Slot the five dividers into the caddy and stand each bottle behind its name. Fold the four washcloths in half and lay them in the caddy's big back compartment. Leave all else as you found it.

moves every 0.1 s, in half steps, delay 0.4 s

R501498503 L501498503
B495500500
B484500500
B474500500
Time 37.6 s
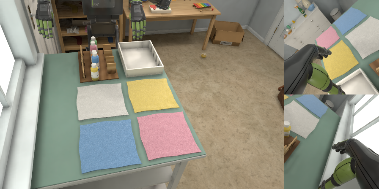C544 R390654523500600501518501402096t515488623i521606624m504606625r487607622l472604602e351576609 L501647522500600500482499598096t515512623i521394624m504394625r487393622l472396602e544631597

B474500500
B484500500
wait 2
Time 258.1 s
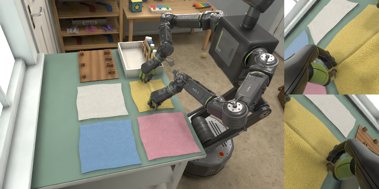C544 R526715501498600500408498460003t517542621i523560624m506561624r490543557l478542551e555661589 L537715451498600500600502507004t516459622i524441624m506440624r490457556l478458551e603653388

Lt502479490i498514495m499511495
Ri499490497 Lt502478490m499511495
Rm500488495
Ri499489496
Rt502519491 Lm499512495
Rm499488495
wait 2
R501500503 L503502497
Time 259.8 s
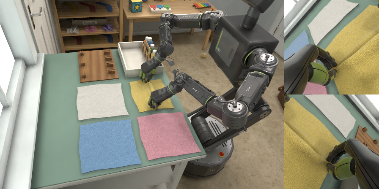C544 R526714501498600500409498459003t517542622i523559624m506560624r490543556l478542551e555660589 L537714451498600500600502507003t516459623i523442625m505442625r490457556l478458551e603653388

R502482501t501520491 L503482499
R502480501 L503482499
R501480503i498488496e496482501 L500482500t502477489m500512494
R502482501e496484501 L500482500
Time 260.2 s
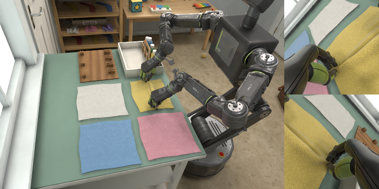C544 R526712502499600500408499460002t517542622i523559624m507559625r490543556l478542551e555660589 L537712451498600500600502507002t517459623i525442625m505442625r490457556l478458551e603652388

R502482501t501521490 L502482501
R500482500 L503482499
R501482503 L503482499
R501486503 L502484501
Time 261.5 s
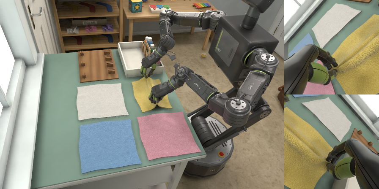C544 R526705502498600500408499460002t517542622i523558625m507559625r490543556l478542551e554655589 L537705451498600500600502507002t517459623i525443625m506442625r490457556l478458551e603649387

R500464500 L502462501
R500460500 L501462498
R502462501 L501462498
R500464500 L500462500
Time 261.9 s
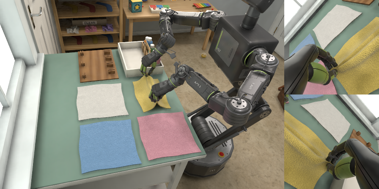C544 R526702502498600500409498460002t517542622i523558625m507559625r490543556l478542551e554654589 L537702451498600500600502507002t518459623i525443625m507442625r490457556l478458551e603647387

R500462500 L500462500
R500462500 L500462500
R500462500 L500462500
R498462499e496476499 L500462500
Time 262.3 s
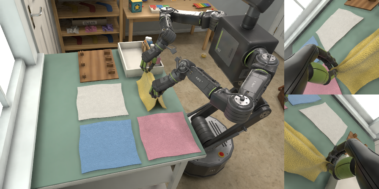C544 R525694501498600500408499460002t517542622i523558625m507559625r490543556l478542551e553650589 L537694451498600500600502507002t518459623i525443625m507442625r490457556l478458551e603642387

R497462501 L498462499
R497464501 L498464499
R498464499 L498462499
R498464499 L498464499e499476502
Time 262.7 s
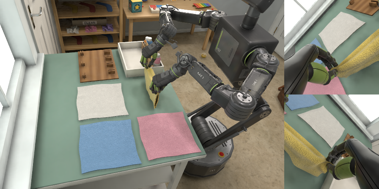C544 R525686501498600500409498460002t517542622i523559625m507559625r490543556l478542551e552647588 L537687451498600500600502506002t518459623i525443625m507442625r490457556l478458551e602639387

R497464501 L498464499
R499468502 L500466500
R500472500 L500472500
R500478500 L500480500
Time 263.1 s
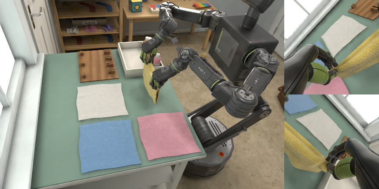C544 R524679501498600500409499460002t517542622i523559625m507559625r490543556l478542551e552642588 L536679451498600500600502506002t518459623i525443625m507442625r490457556l478458551e602636387

R500486500 L500486500
hold
R502496501 L503496499
hold
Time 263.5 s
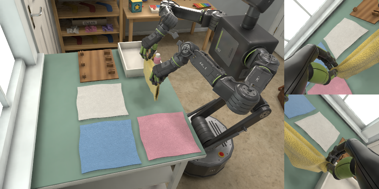C544 R523672501498600500409499460002t517542622i523558625m507559625r490543556l478542551e551639587 L535672451498600499600502506002t518459623i525443625m507442625r490457556l478458551e602631388

hold
hold
hold
hold
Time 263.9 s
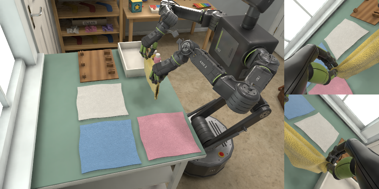C544 R523671501498600500409499460002t517542622i523558625m507559625r490543556l478542551e551638587 L535671451498600499600502506002t518459623i525443625m507442625r490457556l478458551e602631388

hold
hold
hold
hold
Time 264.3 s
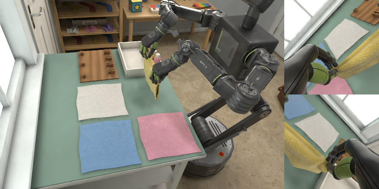C544 R523670501498600500409499460002t517542622i523558625m507559625r490543556l478542551e551638587 L535671450498600499600502506002t518459623i525443625m507442625r490457556l478458551e602631388

hold
hold
hold
hold
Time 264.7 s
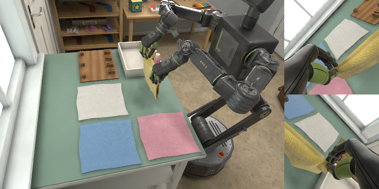C544 R523670501498600500409499460002t517542622i523558625m507559625r490543556l478542551e551638587 L535671450498600499600502506002t518459623i525443625m507442625r490457556l478458551e602631388

hold
R501492503 L502490501
R501484503 L502482501
R502480501 L502480501
R502480501 L502482501
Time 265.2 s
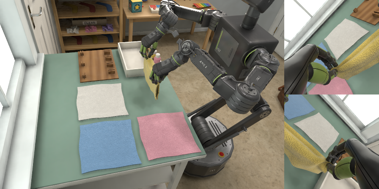C544 R523670501498600500409499460002t517542622i523558625m507559625r490543556l478542551e551638587 L535671450498600499600502506002t518459623i525443625m507442625r490457556l478458551e602631388

L502488501
R502494501
hold
hold
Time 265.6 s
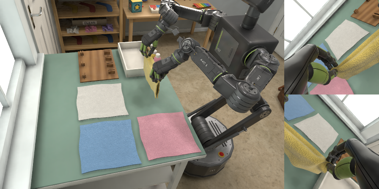C544 R523668501499600500409499460002t517542622i523558625m507559625r490543556l478542551e551637586 L535668451498600499600502506002t518459623i525443625m507442625r490457556l478458551e602630388

hold
B500496500
B500488500
L501496503 B500477500
B500467500
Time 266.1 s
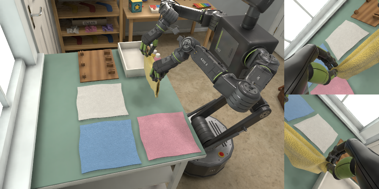C544 R523667501498600500409499460002t517542622i523558625m507559625r490543556l478542551e551636586 L535667451498600499600502506002t518459623i525443625m507442625r490457556l478458551e602629388

L500496511 B500458500
B500450500
B500444500
B500440500
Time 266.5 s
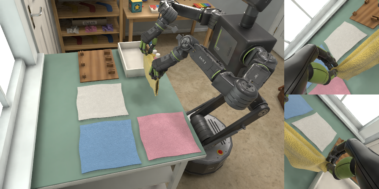C544 R522667506498600500409499460002t517542622i523558625m507559625r490543556l478542551e550636591 L533667456498600500600502506002t518459623i525443625m507442625r490457556l478458551e600629393

B500438500
B500437500
B500437500
B500440500
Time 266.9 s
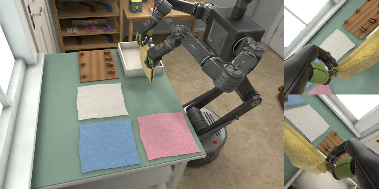C544 R515667532498600500409499460002t517542622i523558625m507559625r490543556l478542551e543637618 L527667482498600499600502506002t518459623i525443625m507442625r490457556l478458551e594629420

B500445500
B500450500
B500457500
B500466500
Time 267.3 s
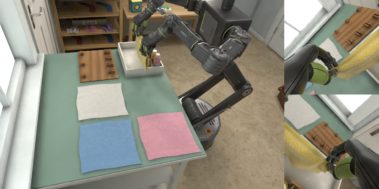C544 R510667556498600500409499460002t517542622i523558625m507559625r490543556l478542551e538636638 L521667505498600499600502506002t518459623i525443625m507442625r490457556l478458551e589629439

B500476500
B500487500
hold
hold
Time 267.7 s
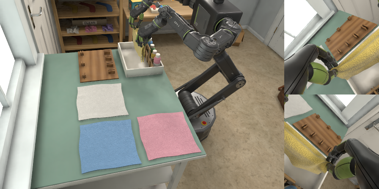C544 R504667576499600500409499460002t517542622i523558625m507559625r490543556l478542551e533636659 L516667526498600499600502506002t518459623i525443625m507442625r490457556l478458551e584629461

hold
hold
hold
hold
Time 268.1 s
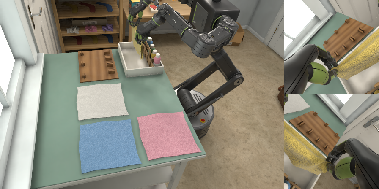C544 R503667580498600500409499460002t517542622i523558625m507559625r490543556l478542551e531636665 L515667530498600499600502506002t518459623i525443625m507442625r490457556l478458551e582629467

hold
hold
hold
L502498501
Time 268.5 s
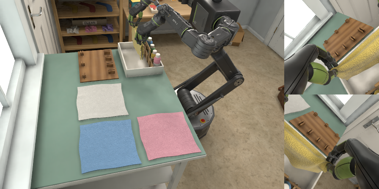C544 R503667580498600500409499460002t517542622i523558625m507559625r490543556l478542551e531636665 L515667530498600499600502506002t518459623i525443625m507442625r490457556l478458551e582629467

hold
hold
hold
hold
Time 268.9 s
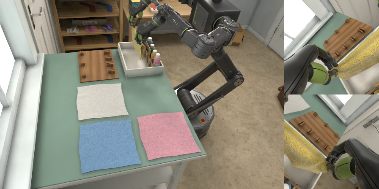C544 R504667580498600500409499460002t517542622i523558625m507559625r490543556l478542551e531636665 L515667530498600499600502506002t518459623i525443625m507442625r490457556l478458551e582629467

hold
R506506502 L506506500
R510514502 L510514502
R514524503 L514524503501500498500
R516532504501500498500 L516532504
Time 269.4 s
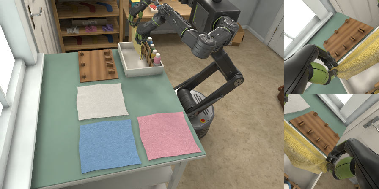C544 R503667580498600500409499460002t517542622i523558625m507559625r490543556l478542551e531636665 L515667530498600499600502506002t518459623i525443625m507442625r490457556l478458551e582629467

R518538504 L518536502
R518536502 L518536502501500498500
R520532503 L519532505
R519526505 L519526505
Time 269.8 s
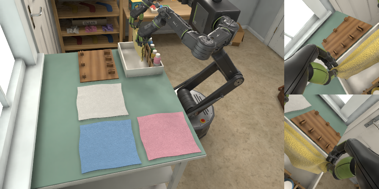C544 R506672581499600500409499459002t517542622i523558625m507559625r490543556l478542551e532639666 L518672530499600500600501507002t518460623i525443625m507442625r490457556l478458551e583632466

R519522505 L519522505
R519518505 L521518506
R521516506 L522518504
R521516506 L522516504
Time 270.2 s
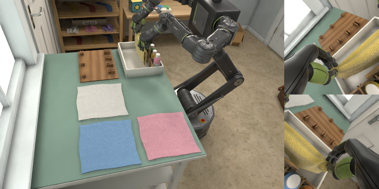C544 R510680581499600500409500459002t517542622i523558625m507559625r490543556l478542551e532643668 L521679531500600500600500507002t518460623i525443625m507442625r490457556l478458551e584636465

R518514504 L516514504
R511514504 L511512504
R506512502 L506512502
R500510500 L500512500e500500500
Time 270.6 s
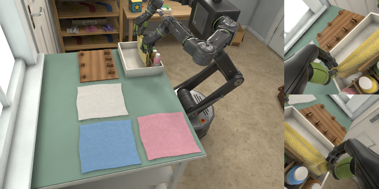C544 R514684582499600500409499459002t517542622i523558625m507559625r490543556l478542551e533645669 L526684532500600500600500507002t518460623i525443625m507442625r490457556l478458551e585638464

R496510499 L496510499
R494510498 L494508498
R490510498 L491510497
R488510498 L489510496
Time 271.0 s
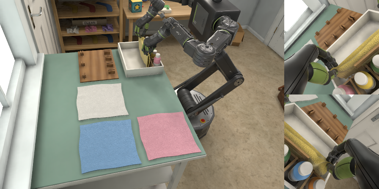C544 R515686583499600500409499460002t517542622i523558625m507559625r490543556l478542551e533647669 L527686533500600500600500507002t518460623i525443625m507442625r490457556l478458551e585639464

R486510497 L489510496
R486510497 L487510495
R488510498e499498502 L486510497
R488510498 L488510498
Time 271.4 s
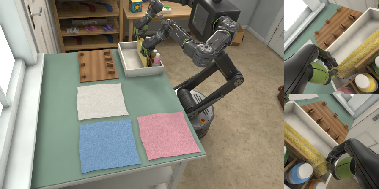C544 R513689582500600500409500459002t517542622i523558625m507559625r490543556l478542551e533649669 L524689532500600500600500507002t518460623i525443625m507442625r490457556l478458551e584640465

R486508497500500500500 L489510496
R486510497 L489510496
R488510498 L486510497
R488510498 L486510497
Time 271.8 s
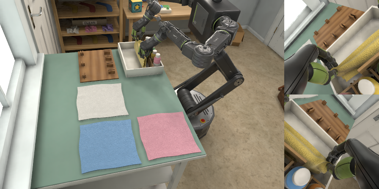C544 R510692581500600500409500459002t517542622i523558625m507559625r490543556l478542551e533649668 L521692531500600500600500507002t518460623i525443625m507442625r490457556l478458551e584641465

R488512498 L487510495
R488512498 L489510496
R490508498 L492508497
R494504498 L494506498
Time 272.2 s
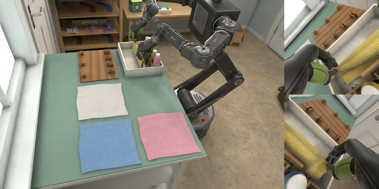C544 R507694580500600500409500459002t517542622i523558625m507559625r490543556l478542551e533650668 L518694530500600500600500507002t518460623i525443625m507442625r490457556l478458551e583642466

R498500499
L500498500
hold
hold
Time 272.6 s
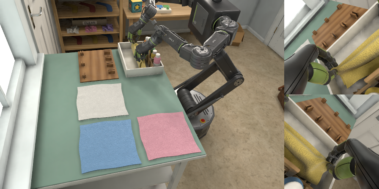C544 R504697580500600500409500459002t517542622i523558625m507559625r490543556l478542551e533651667 L516697530500600500600500507002t518460623i525443625m507442625r490457556l478458551e582644466

hold
hold
hold
L503498499
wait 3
R497502501 L498502499
R494504500501500498500 L494504498501500498500
R488508498501500496500 L489508496499500496500
R484510496499500496500 L485510494499500496500
R484512496499500496500 L484512496501500496500
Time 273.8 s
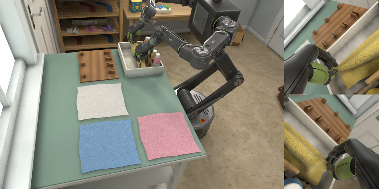C544 R504697580500600500409500459002t517542622i523558625m507559625r490543556l478542551e533651667 L515697529500600500600500507002t518460623i525443625m507442625r490457556l478458551e582644466

R486512497501500496500 L484510496501500496500
R486510497501500496500 L485510494501500496500
R484510496501500496500 L487510495501500496500
R484510496501500496500 L487510495501500496500
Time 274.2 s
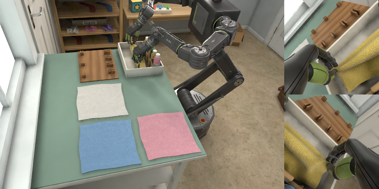C544 R500699579503600500409503459002t517542622i523558625m507559625r490543556l478542551e533652666 L512700529503600501600497507002t518460623i525443625m507442625r490457556l478458551e581645467

R486510497501500496500 L487508495501500496500
R488508498501500496500m499487494 L489508496501500496500e491494507
R488508498501500496500 L490508498499500496500e491496507
R490508498501500496500t501522490 L491508497499500496500
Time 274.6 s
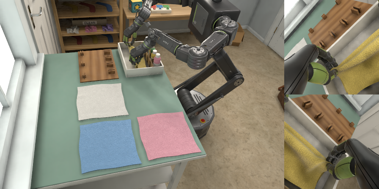C544 R497702578506600501409506459002t517542622i523558625m507559625r490543556l478542551e532653664 L509702528506600502600494507002t518460623i525443625m507442625r490457556l478458551e580646469

R490508498501500496500i498488495 L489508496501498496500
R488508498501500496500 L489506496501500496500
R488508498501500496500 L491506497501500496500
R492506499 L492506497
